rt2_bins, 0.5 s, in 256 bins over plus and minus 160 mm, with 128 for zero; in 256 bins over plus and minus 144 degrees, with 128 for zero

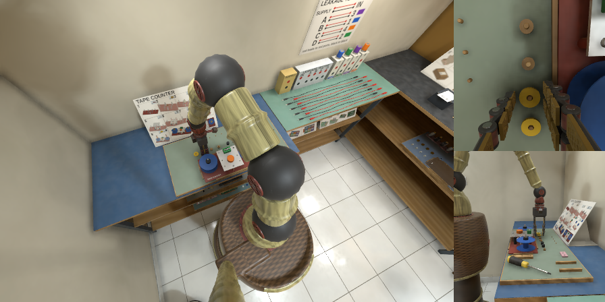R 542 47 845, 0 0 -100, -99 10 0, 40. Camera 36 161 1728, 43 -23 -87, -47 -88 0

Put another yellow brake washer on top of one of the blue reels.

0 128 128 128 128 128 128 211
